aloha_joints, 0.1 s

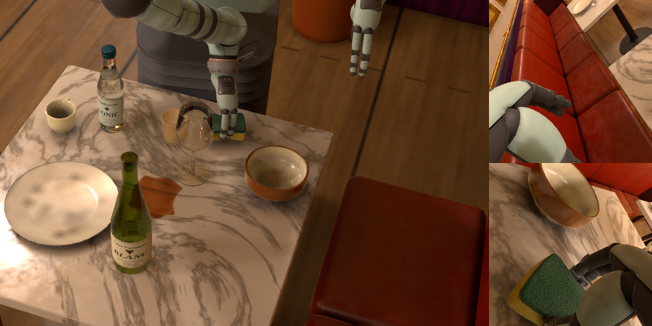R joints 124 10 -107 123 -155 97 -71, 344 69 711, -3 -5 -100, 98 18 -4, 37, tips 12 15 104, 18 64 105, 4 66 105. L joints 94 98 -36 123 127 -109 88, 483 285 1036, 0 0 -100, -100 0 0, 81, tips 13 10 103, 18 -89 104, 3 -90 105. Torso joints 107. Camera 1613 112 1869, -71 0 -71, -7 99 8
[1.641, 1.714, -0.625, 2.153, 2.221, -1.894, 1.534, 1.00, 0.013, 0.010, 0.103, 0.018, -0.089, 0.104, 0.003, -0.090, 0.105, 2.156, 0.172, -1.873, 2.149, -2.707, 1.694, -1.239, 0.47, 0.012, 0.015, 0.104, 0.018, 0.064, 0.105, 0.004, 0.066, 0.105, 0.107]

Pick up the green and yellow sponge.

[1.642, 1.715, -0.625, 2.153, 2.223, -1.895, 1.535, 1.00, 0.013, 0.010, 0.103, 0.018, -0.089, 0.104, 0.003, -0.090, 0.105, 2.248, 0.249, -1.815, 2.222, -2.618, 1.664, -1.269, 0.29, 0.013, 0.018, 0.104, 0.018, 0.063, 0.105, 0.004, 0.064, 0.105, 0.107]
